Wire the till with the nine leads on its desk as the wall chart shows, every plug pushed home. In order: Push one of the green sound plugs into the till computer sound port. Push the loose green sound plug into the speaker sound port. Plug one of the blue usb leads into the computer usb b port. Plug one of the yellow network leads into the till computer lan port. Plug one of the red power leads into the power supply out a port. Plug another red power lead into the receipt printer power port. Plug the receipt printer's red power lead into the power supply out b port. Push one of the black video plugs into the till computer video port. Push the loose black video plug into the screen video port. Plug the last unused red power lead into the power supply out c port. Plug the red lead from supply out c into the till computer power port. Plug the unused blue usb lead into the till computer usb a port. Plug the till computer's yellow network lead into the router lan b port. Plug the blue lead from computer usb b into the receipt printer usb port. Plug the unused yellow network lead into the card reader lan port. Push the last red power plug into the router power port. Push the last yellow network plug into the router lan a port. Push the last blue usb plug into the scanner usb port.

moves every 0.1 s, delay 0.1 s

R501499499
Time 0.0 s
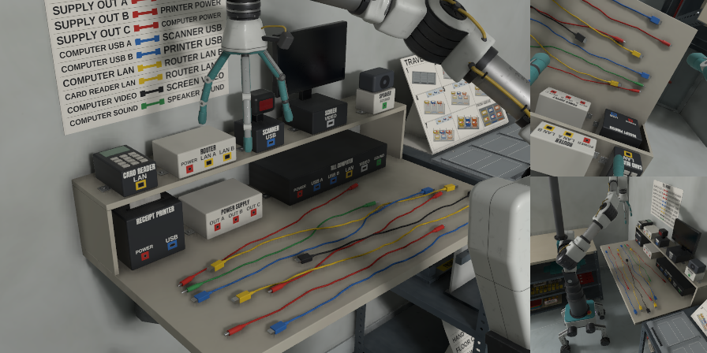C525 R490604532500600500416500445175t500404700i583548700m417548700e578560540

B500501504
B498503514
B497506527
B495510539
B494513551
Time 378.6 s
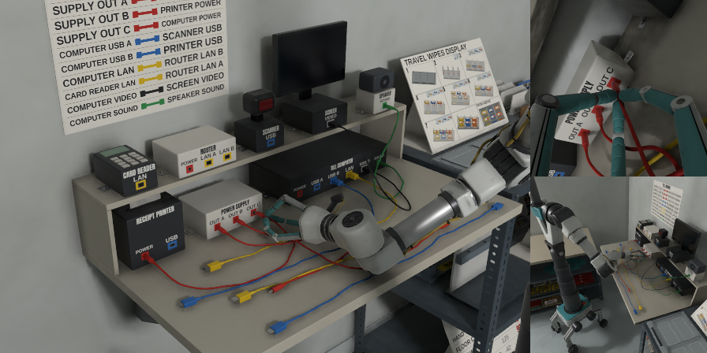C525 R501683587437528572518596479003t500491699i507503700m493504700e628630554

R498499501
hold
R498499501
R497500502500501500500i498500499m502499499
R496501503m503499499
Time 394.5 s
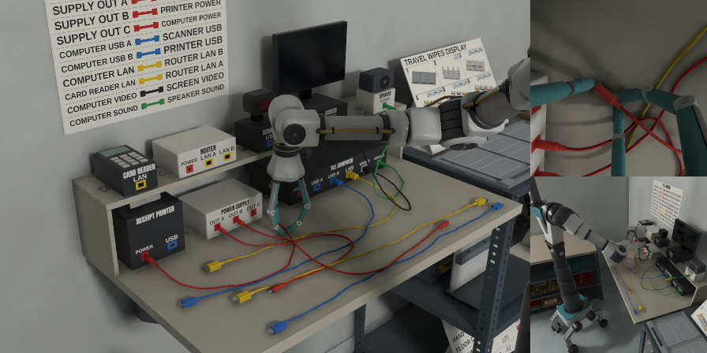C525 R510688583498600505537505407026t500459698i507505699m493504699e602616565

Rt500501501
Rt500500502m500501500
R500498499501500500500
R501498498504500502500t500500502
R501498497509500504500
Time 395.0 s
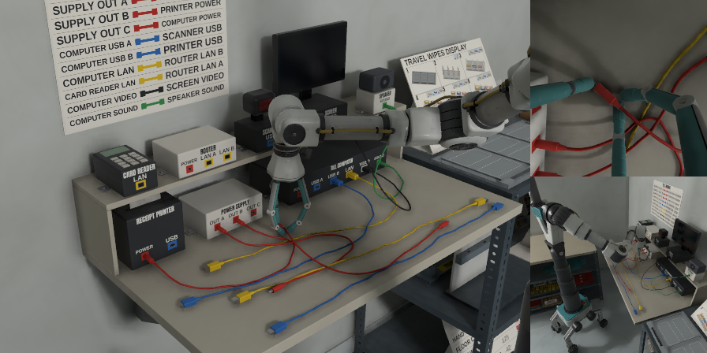C525 R509688583498600506537507407026t500459700i507504699m493505699e602616566

R503497495514500506500t500501501m500499500
R503497494518500507500
R503497494520500508500t500500499
R502498493521500508500
R502498494521500509500
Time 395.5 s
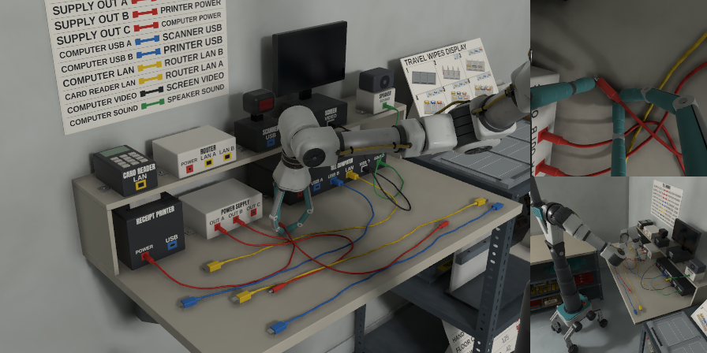C525 R510687583489595529535531411025t500460700i508504699m492504699e609618565

R502498493522500509500
R502498494522500509500
R503499493521500509500
R502499494521500509500
R502500494521500508500
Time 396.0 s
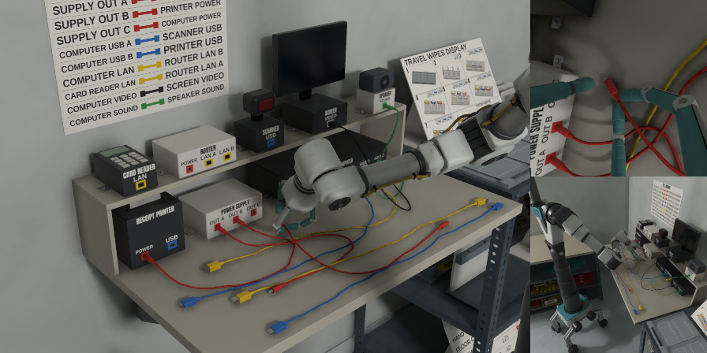C525 R510686583476577560528564428026t500460700i508504700m492504700e615624561

R502500495522500508500
R502500495522500509500
R502501495522500509500
R502501495520500509500
R501500497514500506500
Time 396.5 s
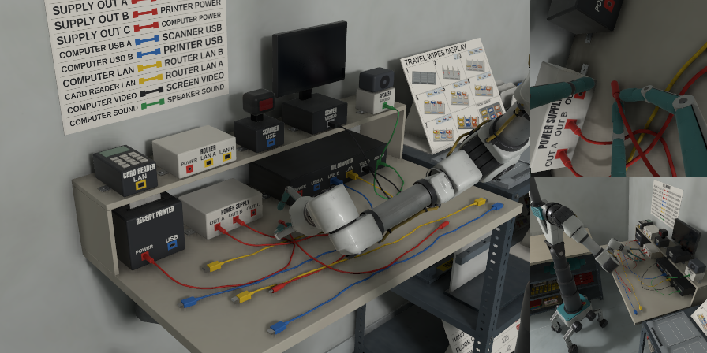C525 R510685583469550580518586453026t500460700i508504700m492504700e615630555

hold
R501499499503500501500
hold
hold
hold
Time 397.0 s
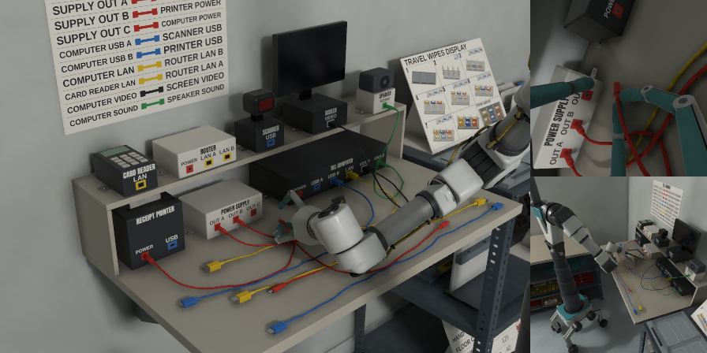C525 R510684583467544584516590459026t500460700i508504700m492504700e615631554

Rt500502500
Rt500506501
hold
R500498499t500506501
Rt500507501
Rt500508500
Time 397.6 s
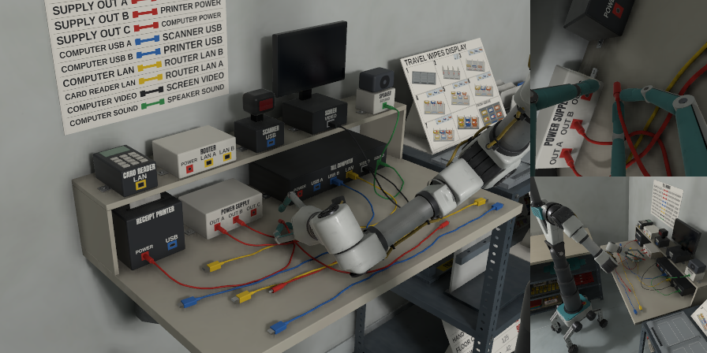C525 R510684583467544584516590459020t500469701i508504700m492504700e615631554

Rt500508500
Rt500509499
Rt500508499
Rt500508499
Rt500508499
